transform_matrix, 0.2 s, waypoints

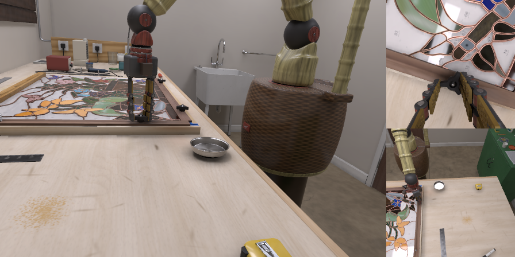R 642 122 963, 0 0 -100, -93 -37 0, 39. Camera 701 966 1209, -26 -91 -32, -97 24 9
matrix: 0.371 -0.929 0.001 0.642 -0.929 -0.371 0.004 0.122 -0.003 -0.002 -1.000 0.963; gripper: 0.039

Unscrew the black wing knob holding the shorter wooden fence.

matrix: 0.780 -0.626 -0.002 0.641 -0.626 -0.780 0.003 0.121 -0.003 -0.001 -1.000 0.963; gripper: 0.030
